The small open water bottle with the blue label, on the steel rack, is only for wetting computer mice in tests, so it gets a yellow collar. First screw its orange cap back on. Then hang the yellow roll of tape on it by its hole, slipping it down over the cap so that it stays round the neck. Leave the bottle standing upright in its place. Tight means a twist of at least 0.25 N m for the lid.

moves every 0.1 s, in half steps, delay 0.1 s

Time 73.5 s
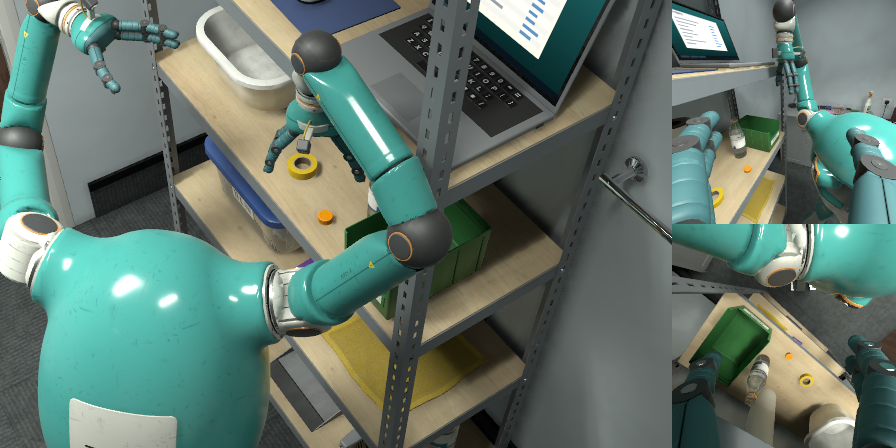C550 R502789519500600501402500519126t500425646i512574647m488574647e540768466 L428782575580507440440507420126t500575645i512426647m488426647e358846587

hold
R499492496 L499490496
R499476491503500500500e495478486 L499472491503500500500e518478497
R497458490504500499500e491456477 L497454490504500499500e526458488
R499452491e490442475 L499448491e522450479
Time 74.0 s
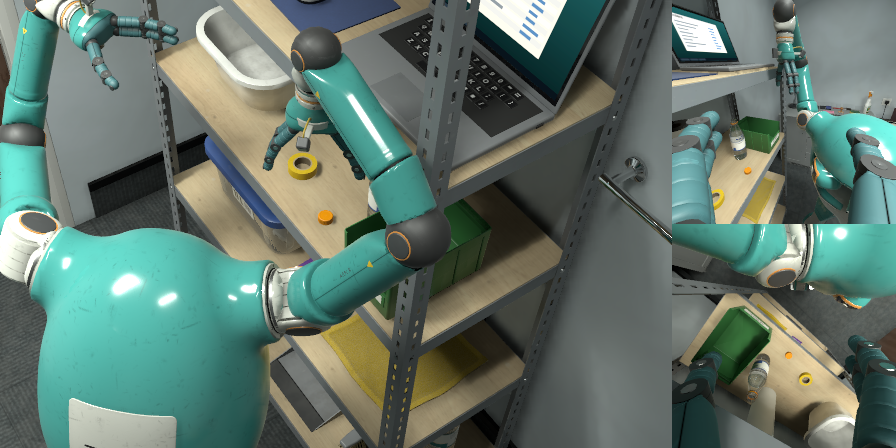C550 R502783517501600503402500519126t500425646i512574647m488574647e539763464 L428775573580508441440509420126t500575645i512426647m488426647e361840587

R500464500e490444483 L501464502e516460474
R503478510497500500500e492454493 L501482512497500500500e511474475
R505496516496500501500 L503504518496500501500e509498486
R502506513 L503512515
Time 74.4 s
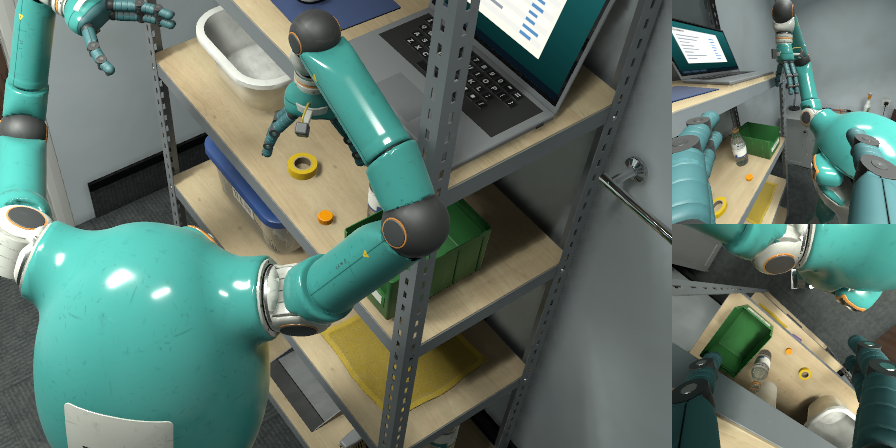C550 R502778518501600501402501519126t500425646i512574647m488574647e537754462 L428771575580507440440507420126t500575645i512426647m488426647e364834582

hold
L499494496
R499496496
R498494497503496500500t500505500i500495500m500495500 L502502496498498504500t500495500i500505500m500505500
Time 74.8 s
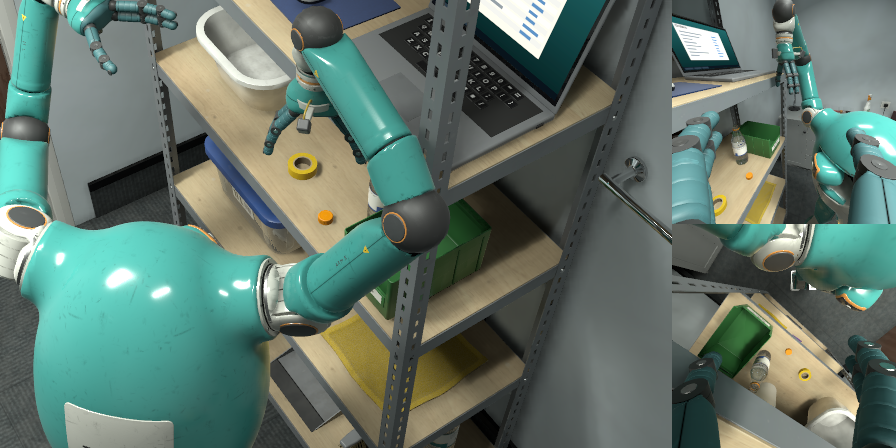C550 R502778519500600501402500519126t500425646i512574647m488574647e537754463 L428772575580507440440507420126t500575645i512426647m488426647e364835582

R491482494515484504500t500512500i500488500m500488500e521514502 L510518497492492516500t500488500i500512500m500512500
R482466489528470507500t500511500i500489500m500489500e533522498 L521534495484486532500t500488500i500512500m500512500
R478460484531464509500t500509499i500491499m500491499e529520492 L533552491474476546500t500490500i500511500m500511500
R476456480533460508500t500500501i500499500m500499500e522516486 L541564488467468556500t500493500i500511500m500511500
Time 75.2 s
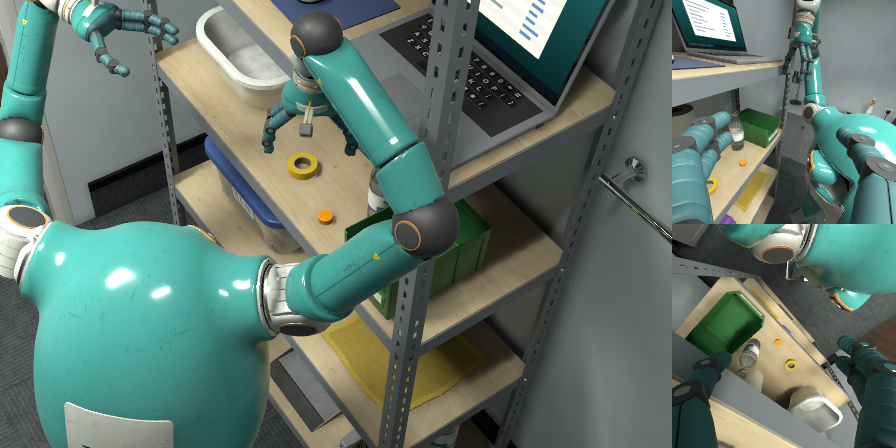C550 R500773518496599514400495504108t500437646i512562647m488562647e541757462 L432777575583515446446490416107t500563646i512438647m488438647e361835582

R470448475539454506500t500511502i500491501m500491501 L545574487461460558500t500495500i500511500m500511500
R467436465546446506500t500500499i500498500m500498500 L546576489459456559500t500495500i500511500m500511500
R466432453551442505500t500501498 L548576487456452559500t500494500i500511500m500511500
R468430442554440503500t500501500i500497500m500497500 L548574487456448555500t500492500i500511500m500511500
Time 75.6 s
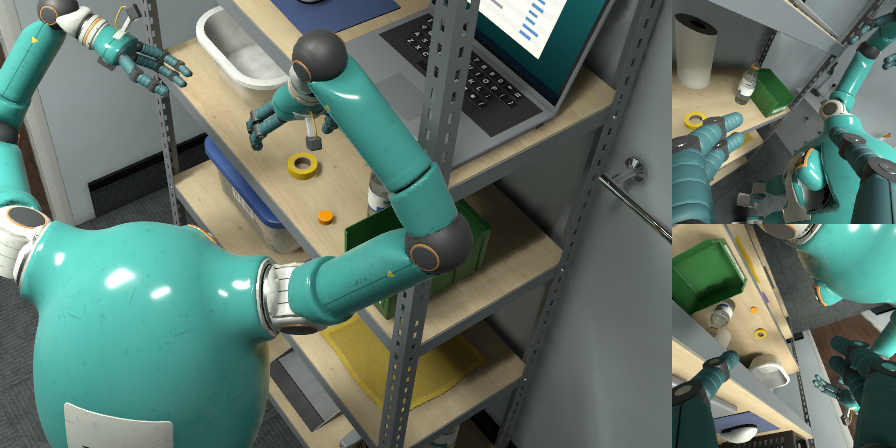C550 R492759510479588542408497461099t500441646i512557647m488557647e547762458 L443796572584542465493445417084t500555646i512453647m488453647e349830578

R469432434554442500500t500514501i500489500m500489500 L549574489457444549500t500491500i500511500m500511500
R471434427553444498500t500500499i500502500m500502500 L549572489457440546500t500491500i500505500m500505500
R475438422552444497500t500496499 L551568488457438543500t500491500i500504500m500504500
R479442414554444495500 L555568487456434542500t500492500
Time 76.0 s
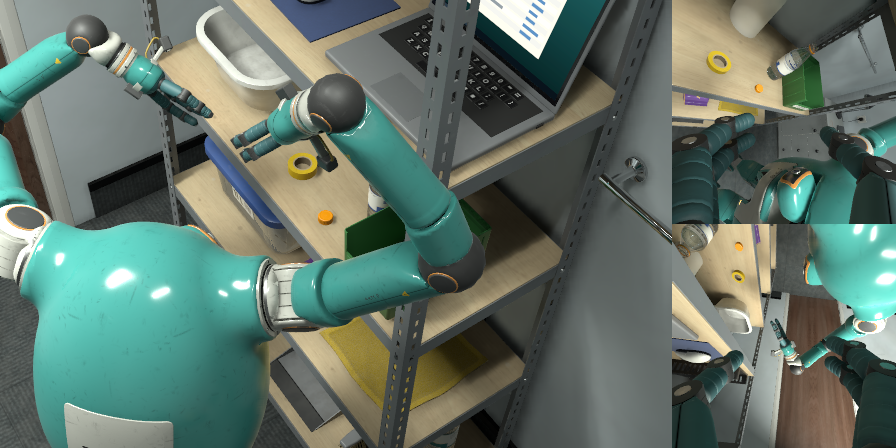C550 R485745495457567560433521429095t500444646i512555647m488555647e551767454 L453812570576562483546429447065t500544646i512462647m488462647e348819578

R485446405554448495500 L557566486458432538500t500502500i500503500m500503500
R489450397555448494500 L559566486459430535500t500495499i500507499m500507499
R493456391554448493500 L561562485461428531500i500501500m500501500
R498462385554450493500 L564562486464426529500t500493499i500503499m500503499
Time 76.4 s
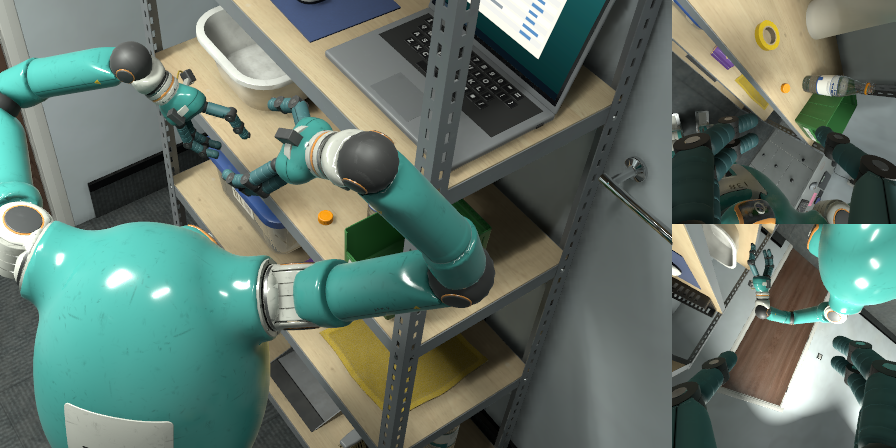C550 R482735476438547563460550423100t500441646i512558647m488558647e554771452 L464825568564577496576436493056t500540646i512467646m488467646e356811581

R504466380556450491500 L568560485466424528500t500498500i500497500m500497500
R510472379556450491500 L571560485466422525500
R516480377554452493500 L573558484467420522500
R522488375554452493500 L573558484470420520500
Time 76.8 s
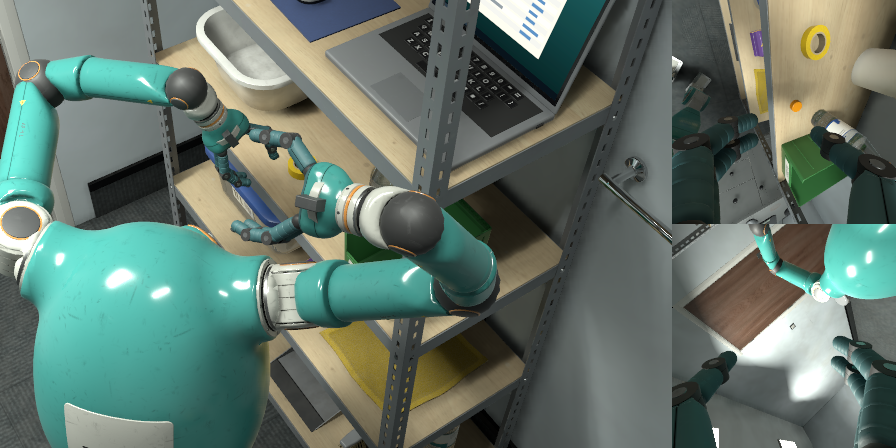C550 R484727446416526549494584445100t500441646i512558647m488558647e557775450 L480841565544590507571461558055t500537645i512465646m488465646e385803584

R528492378551452492500 L571556485473420520500
R533496379550452491500 L572556487473420520500
R539498380549452489500 L573556491475420520500
R543500382549450489500 L572554494477422522500
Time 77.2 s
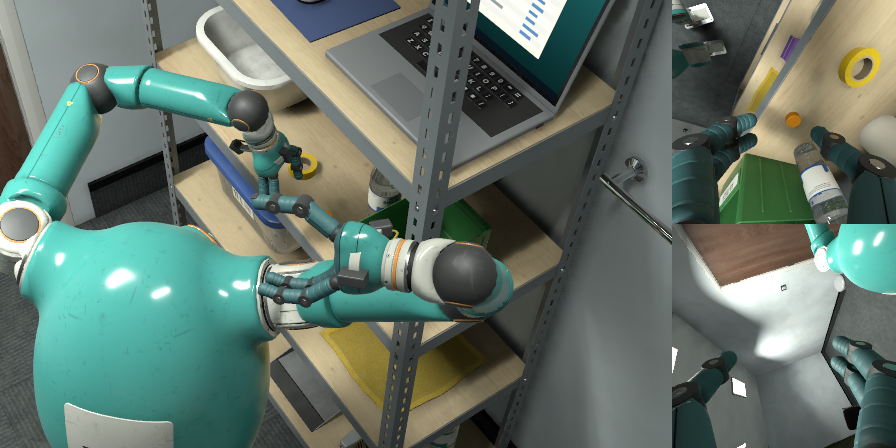C550 R490726423406518528511597477100t500441646i512558647m488558647e557776449 L494851563527596509535482592055t500537645i512464646m488464646e403803581

R546498390545450487500 L568546502479428523500
R547494399542448487500e466468490 L563538511482436523500
R544492418541448485500e461462494 L551528515487450519500
R545490443539450486500 L536520516490466517500
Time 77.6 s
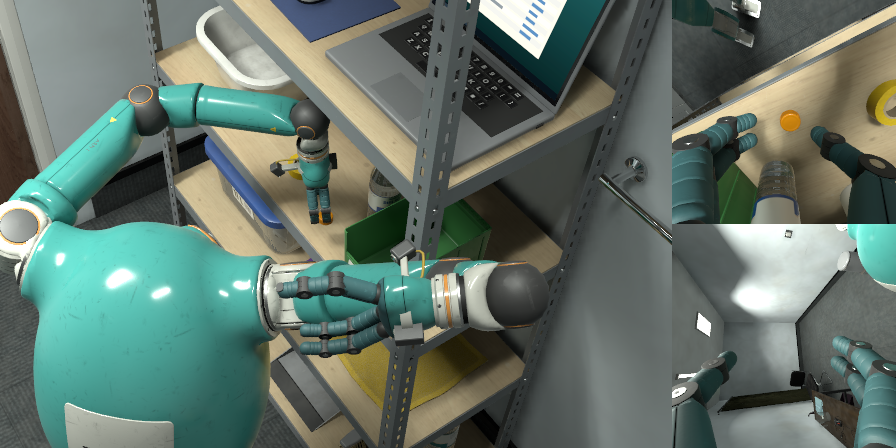C550 R502726397403524494523595521100t500441646i512558647m488558647e550770446 L508862564504600502484499599055t500537645i512464646m488464646e431807567

R538492464533460491500 L518508511494482509500
R530494483524472495500
R515496494513486498500 L500498503502500499500
hold
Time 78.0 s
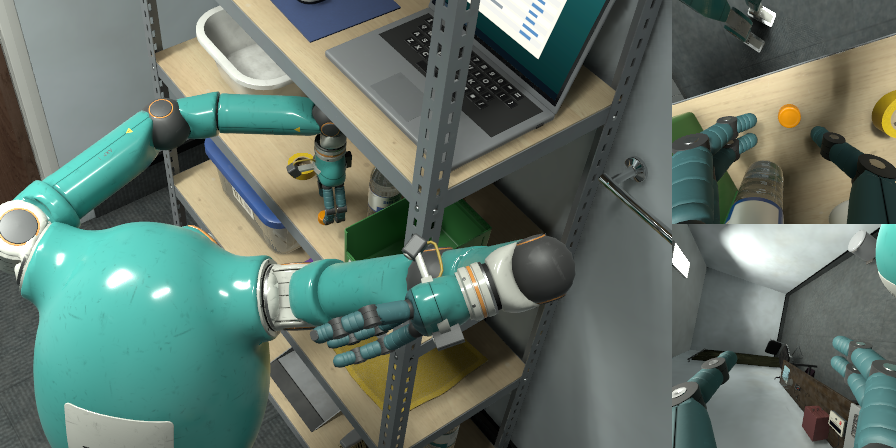C550 R508725392407531479520588543100t500441646i512558647m488558647e546767446 L511863565500600499476501597055t500537645i512464646m488464646e436808563

L500500500
hold
R504500505500498500500 Lt500496500i500504500m500504500
R517498523502490496500 L500504503t500495500i500505500m500505500
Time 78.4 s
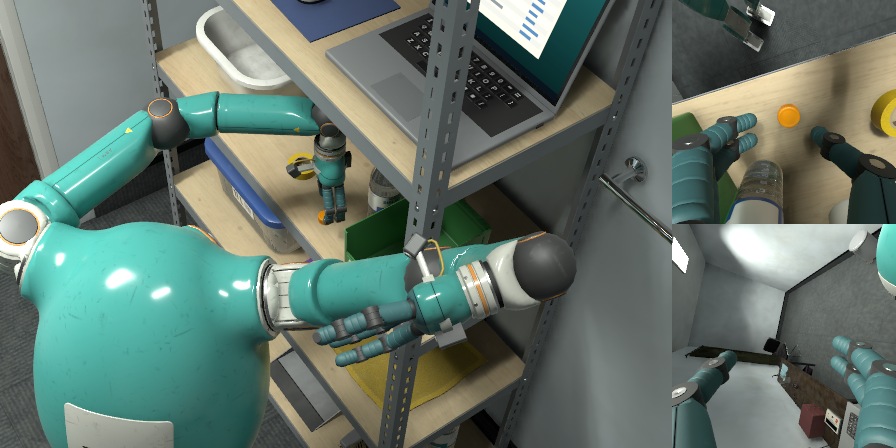C550 R509725392408532478519588544100t500441646i512558647m488558647e546766446 L511863565500600500476500597054t500536645i512465646m488465646e436808564

R534498540505482494500 L500508503t500495500i500505500m500505500
R549498553506476495500 L498512504i500502500m500502500
R559500561506472498500 L498514504t500491498i500507499m500507499
R575502569506464501500 L499514506t500497500i500502500m500502500
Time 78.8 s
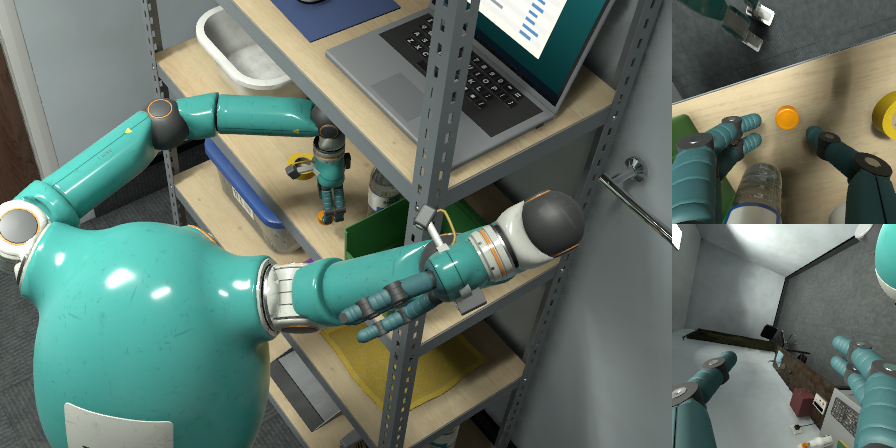C550 R517724400413535466516585549100t500441646i512558647m488558647e551768453 L510865566500600500476500597045t500531645i512469646m488469646e435809564

R587504575505458506500 L499514506t500502500i500500501m500500501
R597508578502454516500 L498512504t500504501i500498501m500498501
R603512573500452524500 L498510501i500499500m500499500
R607518568498454534500 L498508501
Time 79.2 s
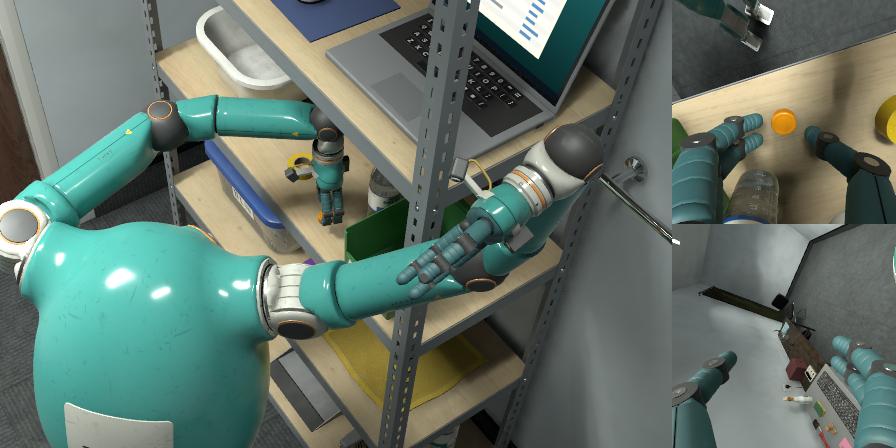C550 R539726418427528437487584552100t500441646i512558647m488558647e566782466 L510868567500600500476500597043t500531645i512470647m488470647e435810565

R606524564493458542500 L500506500
R606534561491464549500 L500506500
R607544558489468555500 L500508500
R600554556486472559500e524610475 L498508501
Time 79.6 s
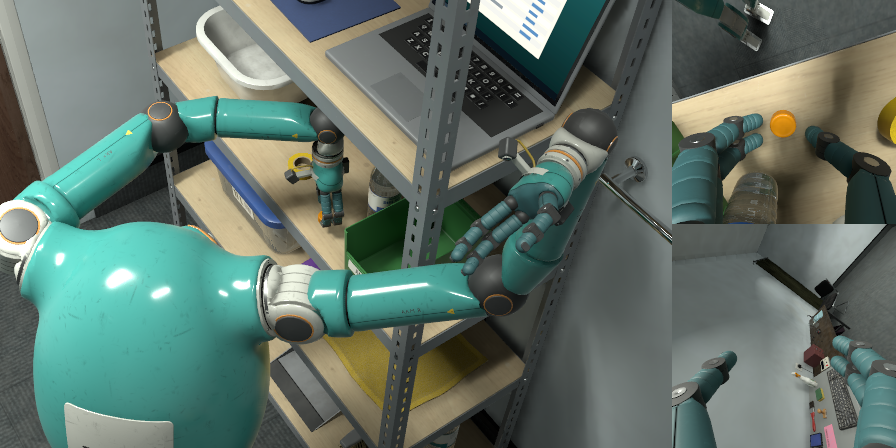C550 R562732431443499418445575537100t500441646i512558647m488558647e575803466 L510869567500600500476500597043t500531645i512470647m488470647e435811565

R592566554486478562500e516618478 L500506500
R578582552483488565500e506632481 L500506500
R568596552480494567500 L500508500
R544608550479500563500 L501504502
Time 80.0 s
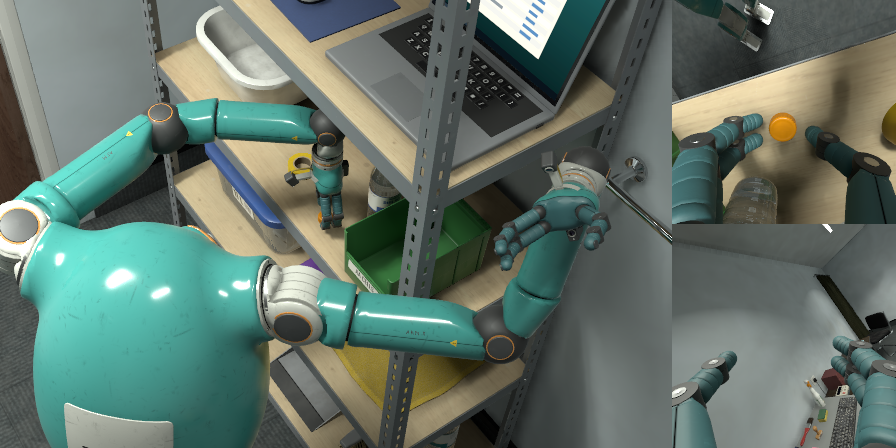C550 R578745441460468414415549521100t500441646i512558647m488558647e577823462 L510871567500600500476500597043t500531645i512470647m488470647e435812565

R523616548478506558500e460636455 L500506500
R505618548476512552500e447622447 L499508498
R496614545475516548500e438604446 L499506498
R490602540478518541500e439584453 L500506500
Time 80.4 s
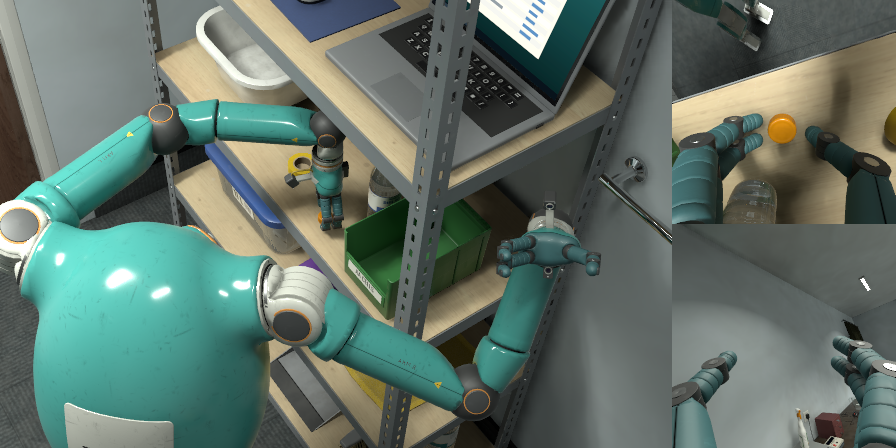C550 R583769452477440424403513520100t500441646i512558647m488558647e569853453 L510872567500600500476500597043t500531645i512470647m488470647e435813565

R487586529482518533500e442568461 L500506500
R488564521486514525500e453548470 L500508500
R492546516489512518500e466530478 L500508500
R497524510
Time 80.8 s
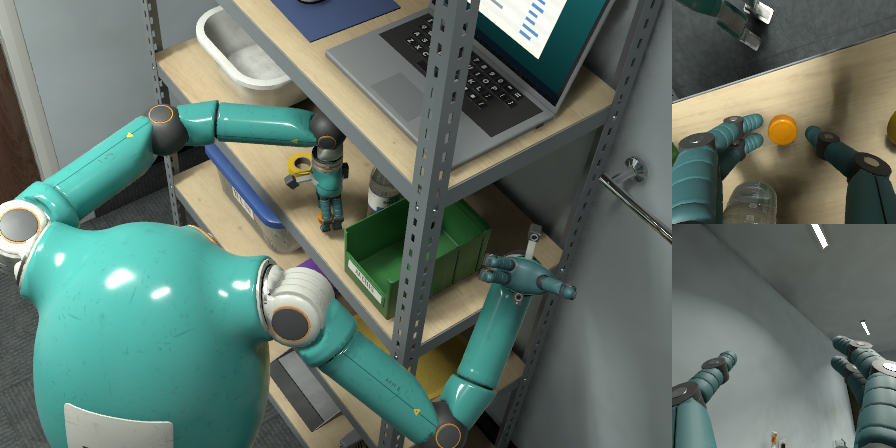C550 R581786459486425436405491531100t500441646i512558647m488558647e555870443 L510873567500600500476500597043t500531645i512471646m488471646e435813565

R500508503498502501500 Lm500499500
R500500500500500500500
Li500499500
R501502502498500501500 Lt500496500i500503500m500503500
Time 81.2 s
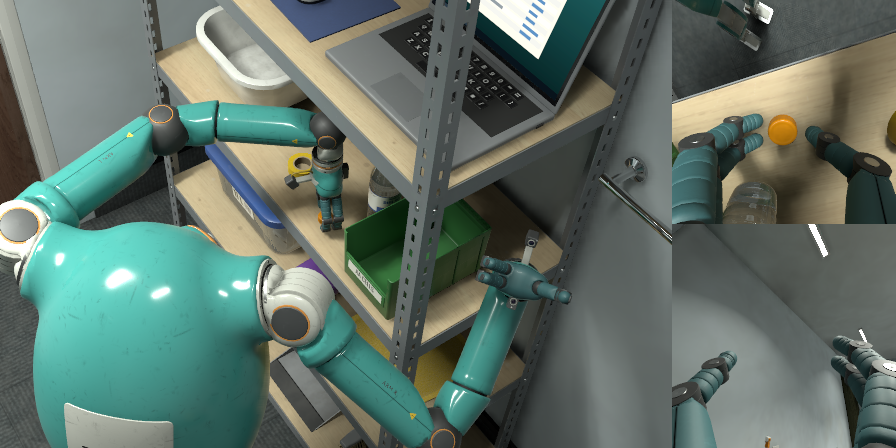C550 R580787460486424437406491532100t500441646i512558647m488558647e554870442 L510873567500600500476500597043t500531645i512471646m488471646e435813565

R500520510492500506500 L498504501t500495500i500504500m500504500
R496542518482502513500 L498502501
R486570515471506521500e432526441 Lt500495500i500504500m500504500
R475594503462512530500e399524413 Lt500495500i500504500m500504500
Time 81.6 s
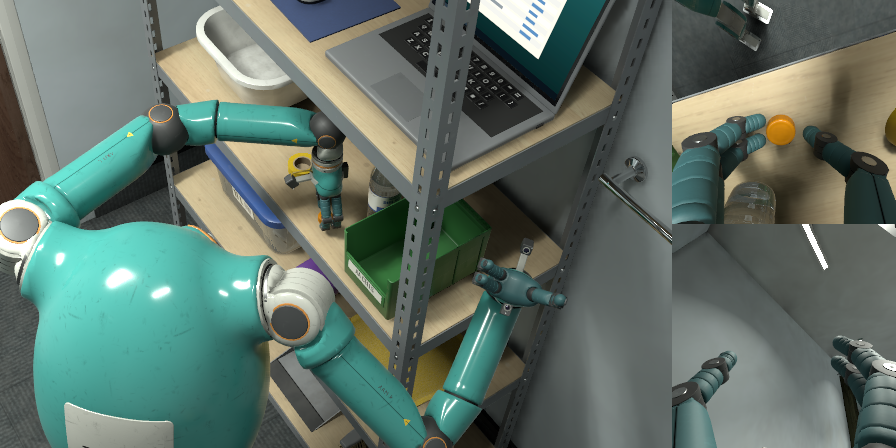C550 R579795463492415447408486536100t500441646i512558647m488558647e546874436 L510873567500600500476500597036t500528645i512474646m488474646e435813565

R459608481456520535500e365512393 L499502496t500495500i500504500m500504500
R441610464453526537500e340494389 Lt500495500i500504501m500504501
R422602458453530534500e330472399 Lt500495500i500504501m500504501
R407594461454534531500 Lt500495500i500504500m500504500
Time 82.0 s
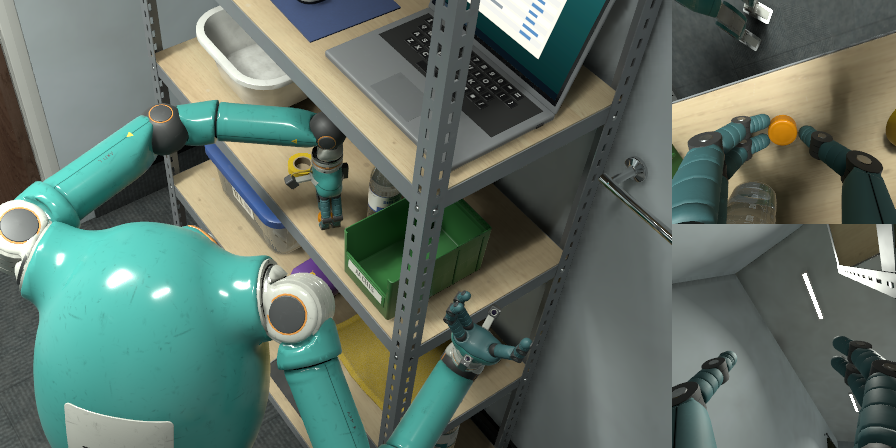C550 R568818458511403479421479557100t500441646i512558647m488558647e513873413 L510872567500600500476500597027t500523646i512479647m488479647e435813565

R399582477457532526500 Lt500499500i500505500m500505500
R393574496459528522500 Lt500497499i500503499m500503499
R401558513469520518500e377460491 Lt500493497i500505498m500505498
R413544524478512514500 Lt500489496i500507497m500507497
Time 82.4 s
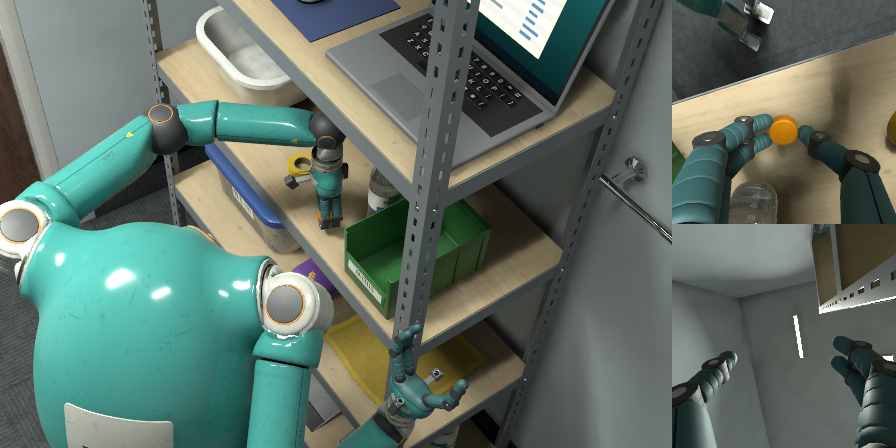C550 R549833456526403502437484576100t500441646i512558647m488558647e486866406 L510872567500600500476500597025t500523646i512480647m488480647e435813565

R437530526486506508500
R459520522492502503500 Li500507498m500507498
R478510514496498501500
hold
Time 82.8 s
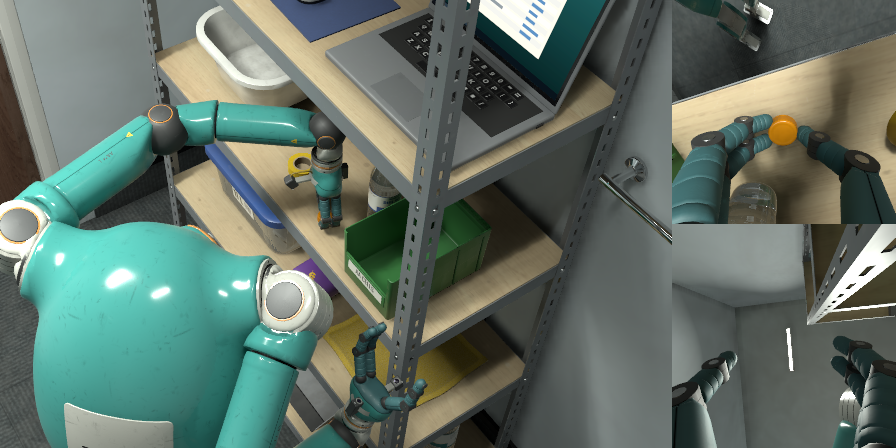C550 R537838461532406509441487580100t500441646i512558647m488558647e470861407 L509873567500600500476500597023t500521645i512480646m488481646e435813565

hold
hold
hold
R485506513501498502500 L494480502
R468510531501496502500 L487460502500496497500
